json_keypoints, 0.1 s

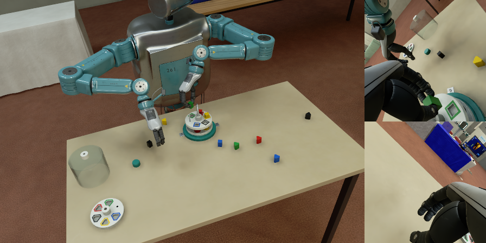R 499 -241 112, 1 0 -100, 100 -10 1, 30, tips 15 24 124, 24 69 126, 7 70 125. L 375 -43 142, 13 6 -99, -41 91 0, 13, tips 15 -33 124, 24 -61 125, 6 -62 125. Base. Camera 1399 -414 941, -74 23 -64, 38 92 -10
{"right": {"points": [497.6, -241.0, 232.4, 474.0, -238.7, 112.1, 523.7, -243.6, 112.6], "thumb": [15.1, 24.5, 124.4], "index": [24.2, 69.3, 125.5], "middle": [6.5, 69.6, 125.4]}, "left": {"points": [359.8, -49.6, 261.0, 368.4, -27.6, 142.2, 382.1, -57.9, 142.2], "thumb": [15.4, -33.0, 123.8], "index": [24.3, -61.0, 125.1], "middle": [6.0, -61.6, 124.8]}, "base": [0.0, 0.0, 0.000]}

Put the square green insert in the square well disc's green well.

{"right": {"points": [497.5, -240.8, 232.5, 473.7, -238.4, 112.2, 523.9, -243.4, 112.7], "thumb": [14.8, 24.2, 124.4], "index": [24.2, 68.9, 125.5], "middle": [6.5, 69.1, 125.3]}, "left": {"points": [358.9, -47.7, 225.7, 370.4, -32.5, 106.8, 378.7, -50.7, 106.9], "thumb": [17.2, -45.9, 119.8], "index": [23.1, -54.6, 123.0], "middle": [5.6, -56.4, 122.7]}, "base": [0.0, 0.1, 0.000]}
